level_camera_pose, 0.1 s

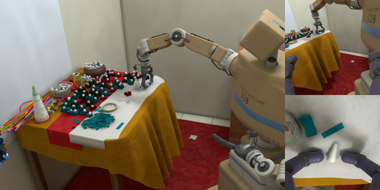R -28 871 1671, 6 100 -3, 48 0 88, 28, tips 0 -22 130, 0 22 130. L 298 738 958, -23 7 97, 97 13 22, 126, tips 0 75 146, 0 -74 147. Camera 869, -4 49 87, 100 8 0
R493718668506600497548500588028t500500500i500500500 L574685489477507597597513522126t500500500i500500500

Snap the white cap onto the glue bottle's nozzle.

L575685489477507597597513522126
